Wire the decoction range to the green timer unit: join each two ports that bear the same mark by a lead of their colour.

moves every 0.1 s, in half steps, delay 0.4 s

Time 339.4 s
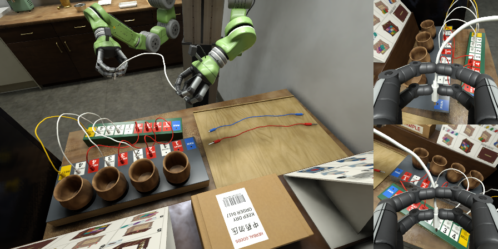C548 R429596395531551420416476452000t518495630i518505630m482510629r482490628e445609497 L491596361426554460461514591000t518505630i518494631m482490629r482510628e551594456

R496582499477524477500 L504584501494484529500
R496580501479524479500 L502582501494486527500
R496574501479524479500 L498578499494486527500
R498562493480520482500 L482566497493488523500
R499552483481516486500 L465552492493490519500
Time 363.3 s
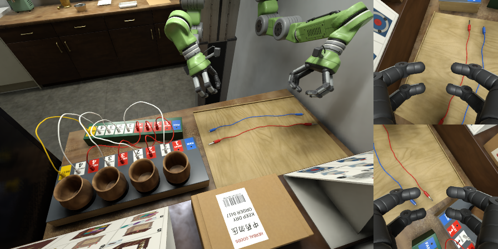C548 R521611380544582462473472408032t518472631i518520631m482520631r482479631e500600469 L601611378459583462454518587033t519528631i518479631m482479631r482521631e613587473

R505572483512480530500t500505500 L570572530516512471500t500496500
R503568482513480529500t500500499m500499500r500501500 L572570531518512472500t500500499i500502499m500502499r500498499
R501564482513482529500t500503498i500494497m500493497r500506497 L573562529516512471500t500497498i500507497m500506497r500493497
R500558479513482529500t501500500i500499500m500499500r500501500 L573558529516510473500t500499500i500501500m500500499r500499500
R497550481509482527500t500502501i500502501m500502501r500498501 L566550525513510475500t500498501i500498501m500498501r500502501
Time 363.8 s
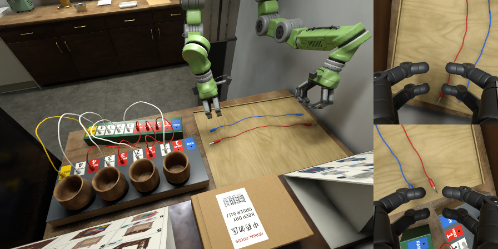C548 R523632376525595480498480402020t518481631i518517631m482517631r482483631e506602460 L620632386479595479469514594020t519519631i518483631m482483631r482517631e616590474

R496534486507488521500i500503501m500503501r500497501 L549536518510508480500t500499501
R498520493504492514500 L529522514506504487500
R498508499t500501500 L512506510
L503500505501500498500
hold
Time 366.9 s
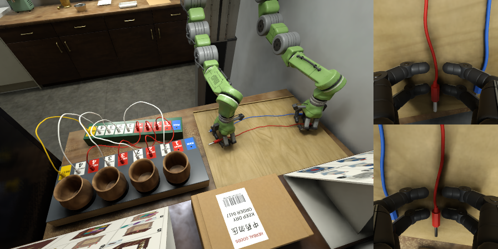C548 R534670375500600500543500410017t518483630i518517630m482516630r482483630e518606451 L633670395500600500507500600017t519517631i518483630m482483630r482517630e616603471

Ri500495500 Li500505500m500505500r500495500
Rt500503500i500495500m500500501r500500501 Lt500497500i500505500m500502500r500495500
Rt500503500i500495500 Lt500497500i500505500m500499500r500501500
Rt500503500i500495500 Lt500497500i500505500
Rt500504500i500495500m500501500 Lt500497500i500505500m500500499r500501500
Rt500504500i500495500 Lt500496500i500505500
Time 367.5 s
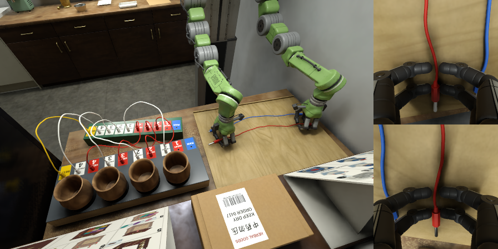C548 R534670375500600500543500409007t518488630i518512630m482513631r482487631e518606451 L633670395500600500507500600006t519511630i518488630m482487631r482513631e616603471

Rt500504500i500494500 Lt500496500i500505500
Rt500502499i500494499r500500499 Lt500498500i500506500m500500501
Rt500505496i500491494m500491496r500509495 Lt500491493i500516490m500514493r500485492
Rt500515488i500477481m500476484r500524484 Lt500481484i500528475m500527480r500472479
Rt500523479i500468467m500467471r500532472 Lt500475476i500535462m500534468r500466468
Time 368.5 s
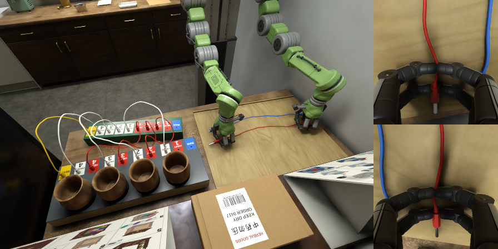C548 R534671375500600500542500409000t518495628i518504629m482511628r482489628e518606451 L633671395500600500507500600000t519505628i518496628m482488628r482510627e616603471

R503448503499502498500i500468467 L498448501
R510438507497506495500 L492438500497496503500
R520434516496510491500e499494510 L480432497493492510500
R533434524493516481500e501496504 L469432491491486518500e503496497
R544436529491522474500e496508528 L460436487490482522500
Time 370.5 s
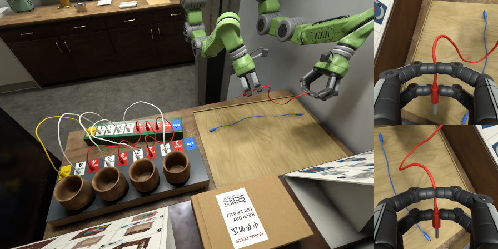C548 R562606388549577458471469409000t519494629i518505629m482511628r482490628e516605474 L607607377455579458454520586000t519505629i518496629m482488628r482510627e618586473

R502462509495510488500 L496462493493492510500
hold
R499496502
hold
hold
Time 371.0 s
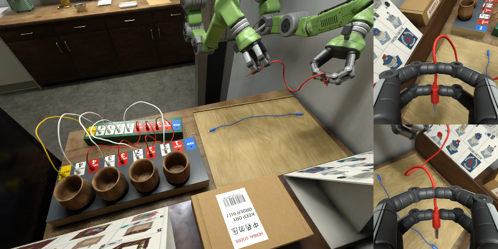C548 R565586390554562443448471420000t519494629i518505629m482511628r482490628e516603476 L604586370449565444438518577000t519505629i518496629m482488628r482510627e619581472

hold
hold
hold
B500500495
B500498481
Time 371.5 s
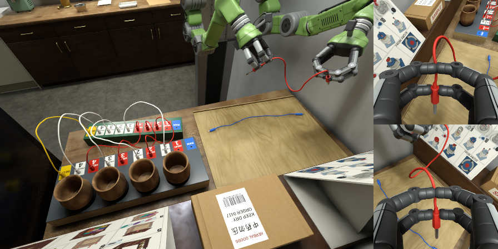C548 R565585390554561442447471420000t519494629i518505629m482511628r482490628e516603476 L604585370448564443438518576000t519505629i518496629m482488628r482510627e619581472

L498498501 B500495463
B500493450
B501493449
B501494458
B500496475
B500498486
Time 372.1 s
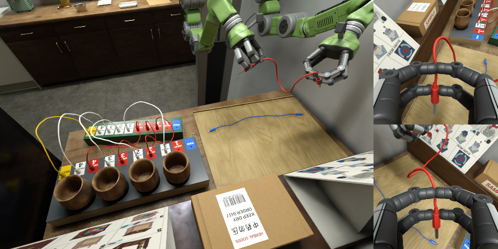C548 R550585389548562437440471426000t519494629i518505629m482511628r482490628e509603479 L587585365443563448445518582000t519505629i518496629m482488628r482510627e610581466

B500498479
B501496462
B501494450
B502493449
B502494459
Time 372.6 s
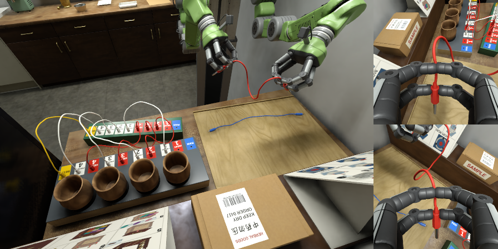C548 R531585390541561433432471432000t519494629i518505629m482511628r482490628e500603483 L566585362438564454454518587000t519505629i518496629m482488628r482510627e600581459

B501497477
B500498486
B501497478
B502496461
B503494450
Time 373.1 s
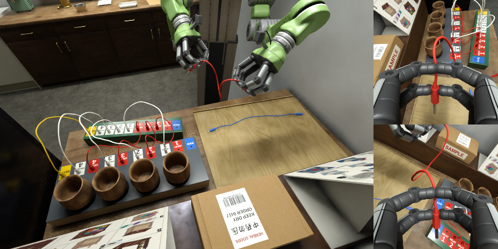C548 R503585393531561427423472443000t519494629i518505629m482511628r482490628e489603490 L533585360432564464468518593000t519505629i518496629m482488628r482510627e583581451

B503494449
B502494460
B501497479
hold
hold
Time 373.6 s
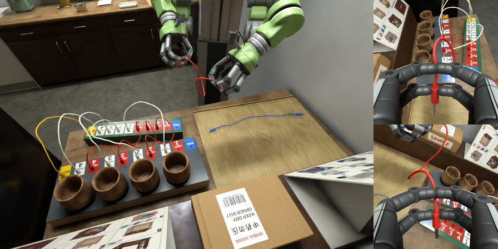C548 R483585399520561424416471454000t519494629i518505629m482511628r482490628e479603498 L508585362428563473480518596000t519505629i518496629m482488628r482510627e568581446

hold
hold
hold
hold
hold
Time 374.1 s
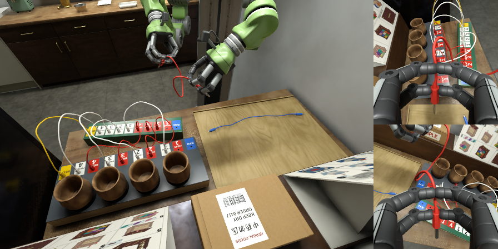C548 R478584401518561423415471457000t519494629i518505629m482511628r482490628e477603500 L502585364427563476484518597000t519505629i518496629m482488628r482510627e564581445

hold
hold
hold
hold
hold
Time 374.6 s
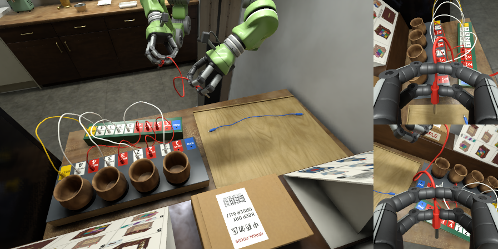C548 R476585401518561423414471457000t519494629i518505629m482511628r482490628e477603500 L500585364427564476484518597000t519505629i518496629m482488628r482510627e564581445

hold
hold
hold
R502506501497502497500 L501506502499498504500
R501518496493506496500 L501518502500496506500
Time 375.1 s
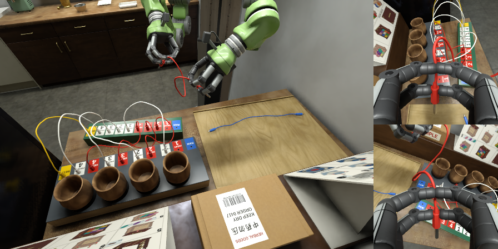C548 R477585401518561423414471457000t519494629i518505629m482511628r482490628e477603500 L501585364427564476484518597000t519505629i518496629m482488628r482510627e564581445

R500536494490512493500 L503536503501492513500
R498548491484516489500 L503546503499490518500
R499560489479520486500 L506560502498486522500
R497568489476524483500 L506568502499484525500
R496572491474524482500 L506574502499484527500
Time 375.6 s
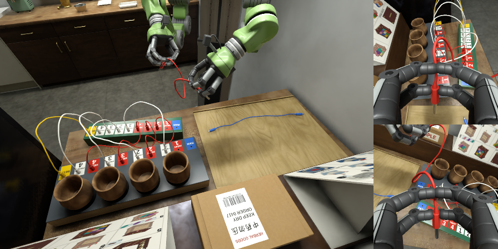C548 R477588400516558420412472462000t519494629i518505629m482511628r482490628e478608502 L501589364425560474480517596000t519505629i518496629m482488628r482510627e565586447

R496574493474524482500 L506574502498484529500
R497574497474526482500 L504574501498484529500
R498572499474526482500 L504576501498484529500
R497572503474524482500 L502574501499484527500
R495570503475524485500 L499572502499484527500
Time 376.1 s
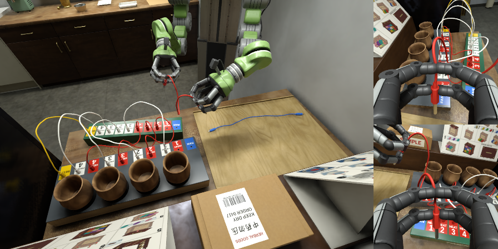C548 R475606396506538408403481486000t519494629i518505629m482511628r482490628e483625517 L502606363417542462464512592000t519505629i518496629m482488628r482510627e569606458

R493562496477520487500 L488562499497486526500
R494552484478516490500 L475552493496490522500
R492538469479510494500 L452536486495492517500
R492526456482506497500 L436526482494496515500
R490514454487504501500 L430516482493498510500
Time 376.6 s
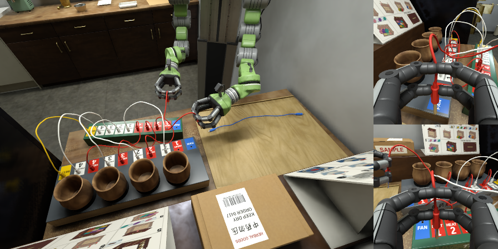C548 R474624395490518402401495510000t519494629i518505629m482511628r482490628e486634531 L501625362416521450450503586000t519505629i518496629m482488628r482510627e571620468

R494508457489502501500 L434508483493500509500
R496502470493500502500 L449502490496500507500
R497500481496500501500 L468500495497500503500
L485496500
Li500532468
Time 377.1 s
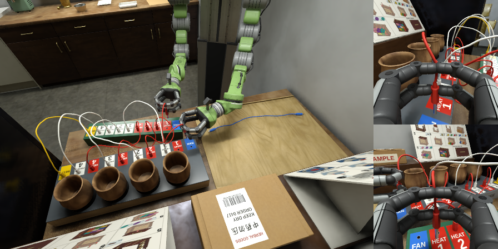C548 R472631384484505401401499516000t519494629i518505629m482511628r482490628e486636523 L486631357416508447447501585000t520505629i518496629m482489628r482510627e565622464

Lt499478480
hold
Li500533467
hold
R499500502
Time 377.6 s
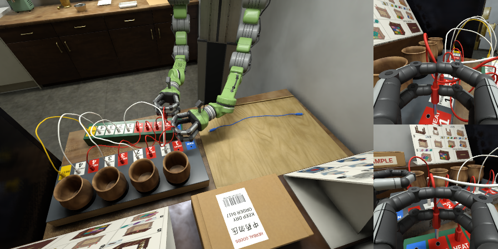C548 R471631382484503401401499516000t519494629i518505629m482511628r482490628e485636521 L482631356416506447447501585000t520505630i518495630m482489628r482510627e562622462

R498500501
hold
hold
hold
L499498502
hold
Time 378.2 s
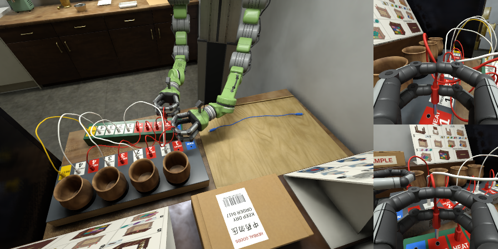C548 R471631382484503401401499516000t519494629i518505629m482511628r482490628e485636520 L482631356416506447447501585000t520505630i518495630m482489628r482510627e562622462

R500504500 L499504498
R499514496 L496516486499500502500
R498522493 L496524478
R498524493 L496526478
R499522496499500502500 L497520487
R500514500 L499514498
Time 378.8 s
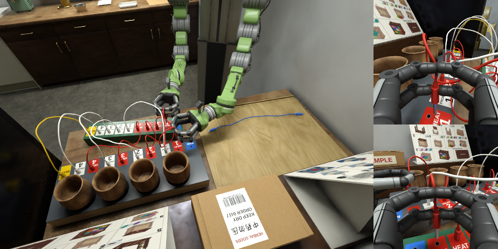C548 R471632381484503401401499516000t519494629i518505629m482511628r482490628e485637520 L481633355416506447447501585000t520505630i518495630m482489628r482510627e562621460

R501510502 L501508504
R501506502 L501506504
R501508502 L501508502
R499512502 L501512502
R499514502 L501512502501500498500
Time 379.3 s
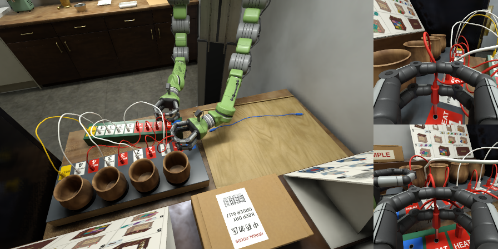C548 R470638380484502401401499516000t519494629i518505629m482511628r482490628e485638519 L481638351416506447447501585000t520505630i518495630m482489628r482510627e561620456

R499512502 L503512505503500497500t498477479
R501506502 L505506505
L503502505m500533472
Lt501477479
hold
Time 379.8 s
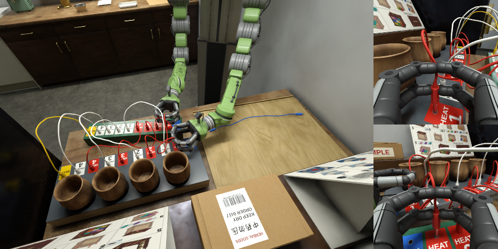C548 R470641380484503401401498516000t519494629i518505629m482511628r482490628e485639519 L481641351416507447447501585000t519505630i518495630m482489628r482510627e560620456

hold
hold
hold
R499510502 L501510502501500498500
R499518502 L499518502
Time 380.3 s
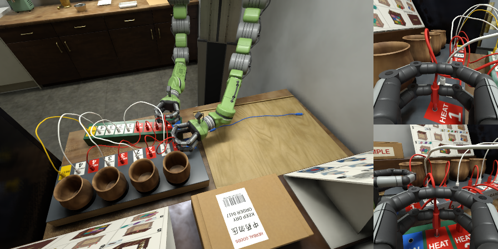C548 R470641380484502401401499516000t519494629i518505629m482511628r482490628e485639519 L481642352416507447447501585000t519506630i518495630m482489628r482510628e561620456

R499528502 L501528502
R498536501 L501538502503500497500
R496536499 L499546502
R498542499m500467472 L498538499
R496548501 L500536500
R496548499502500499500 L499532498502500501500
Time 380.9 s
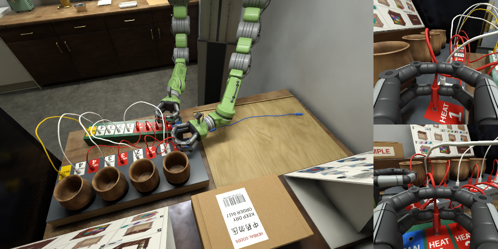C548 R471643380484502401401498516000t519494629i518505629m482511628r482490628e485640518 L481643352416507447447501585000t519506630i518495629m482489628r482510628e560620455

R496532499r500532473 L498524499499500504500
R496532499500500500500 L500524500498500506500
hold
hold
R496530499 Lt499477479
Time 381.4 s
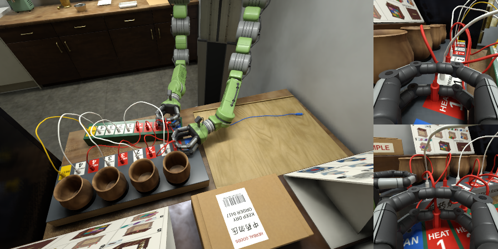C548 R471646380484500401401499516000t519494629i518505629m482512628r482490628e485642518 L481648352416508447447501585000t519506630i518495630m482488628r482510627e559619453

hold
hold
Li500533466
R496526499 L499522498
R496514499 L499512498
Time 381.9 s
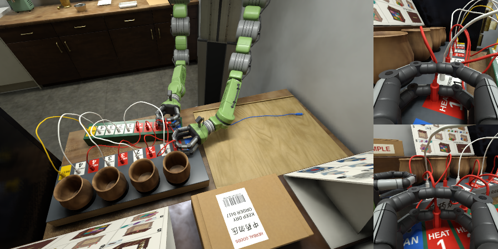C548 R471646380485499401401498516000t519494629i518505629m482512628r482490627e485642517 L482648352416505447447502584000t519506630i518495630m482488628r482510627e559619452

R496500499 L499500498
R496496499 L498496499
R498494499 L500494500
L500494500
R498494499
hold
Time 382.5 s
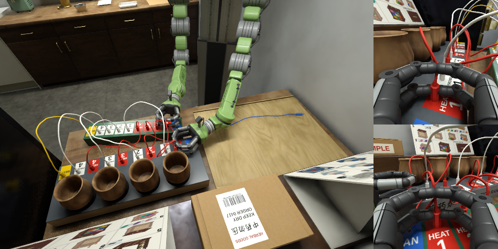C548 R471646380484501401401498516000t519494629i518505629m482512628r482490627e485642519 L482648352416506447447501585000t518506630i518495630m482488628r482510627e560621454

hold
R498496499 Lt500477480i500533467m500533473r500468475
R500498500 Lt500486492i500524485m500524489r500477490
R500500500 L500496500t500514512i500492510m500496512r500506513
R502504501 L499498502t500534515i500467514m500473516r500528517
